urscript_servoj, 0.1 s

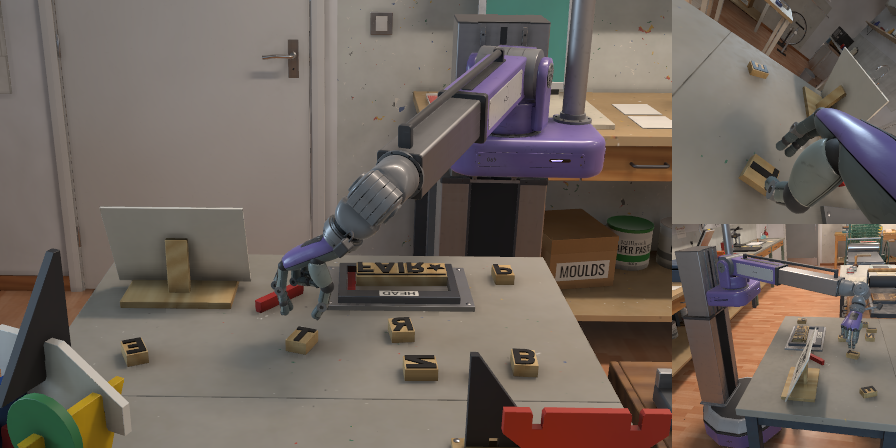R joints 21 85 306 -39 -84 91, 759 -401 68, -1 -2 -100, -31 -95 2, 36, tips 16 22 121, 23 73 123, 7 74 123, -9 32 78, -18 32 70. Torso joints 710. Base. Camera 2012 -267 673, -94 -6 -34, -6 100 0
servoj([0.3739, 1.4901, 0.306, -0.6723, -1.4709, 1.5801])
rq_move(155)
set_thumb([0.016, 0.022, 0.121])
set_index([0.023, 0.073, 0.123])
set_middle([0.007, 0.074, 0.123])
set_ring([-0.009, 0.032, 0.078])
set_little([-0.018, 0.032, 0.070])
set_torso([0.710])
set_base([0.000, 0.000, 0.0000])

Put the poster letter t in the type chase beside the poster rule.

servoj([0.3741, 1.4850, 0.306, -0.6727, -1.4669, 1.5833])
rq_move(150)
set_thumb([0.015, 0.020, 0.121])
set_index([0.023, 0.075, 0.123])
set_middle([0.007, 0.075, 0.123])
set_little([-0.018, 0.033, 0.071])
